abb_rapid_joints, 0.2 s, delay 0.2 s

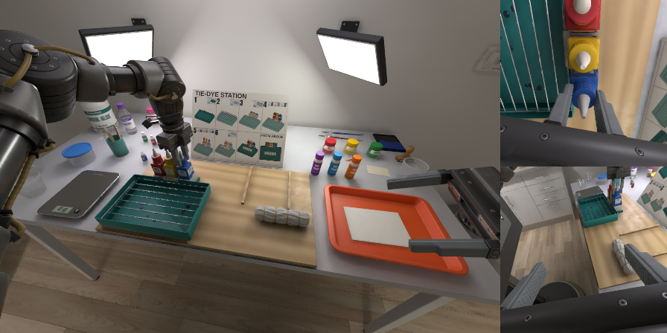R joints 44 74 -10 141 -51 33 -86, 355 -220 301, 13 90 -42, 99 -13 3, 110. L joints 113 21 -131 68 -68 32 27, 643 304 134, 0 0 -100, 95 -31 0, 30. Torso joints 605. Camera 134 9 560, 76 8 -65, 11 -99 0
T_ROB_R: MoveAbsJ [44.0,74.2,-9.8,141.0,-50.7,33.0,-85.6], vmax, fine, tool0;
T_ROB_R: g_MoveTo 110.0;
T_ROB_L: MoveAbsJ [113.5,20.9,-131.4,67.7,-67.8,32.1,27.2], vmax, fine, tool0;
T_ROB_L: g_MoveTo 30.2;
Set_torso [605.3];

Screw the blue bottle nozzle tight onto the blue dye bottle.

T_ROB_R: MoveAbsJ [44.1,74.2,-9.8,141.0,-50.7,33.0,-85.5], vmax, fine, tool0;
T_ROB_L: MoveAbsJ [113.6,21.1,-131.4,68.1,-67.6,31.8,-24.5], vmax, fine, tool0;
T_ROB_L: g_MoveTo 26.3;
